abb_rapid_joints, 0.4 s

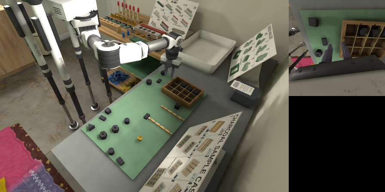R joints 32 100 -93 109 -82 83 -20, 681 179 893, 1 0 -100, 99 10 1, 28. Torso joints 611. Base. Camera 995 -563 1526, -38 58 -72, 82 56 2
MoveAbsJ [32.5,99.9,-93.5,109.2,-82.1,83.2,-19.9], vmax, fine, tool0;
g_MoveTo 28.2;
Set_torso [611.2];
Set_base [0.0,0.0,0.0];

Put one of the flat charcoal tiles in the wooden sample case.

MoveAbsJ [36.3,99.5,-94.8,120.2,-84.2,80.8,-5.3], vmax, fine, tool0;
Set_base [-0.1,0.0,0.0];
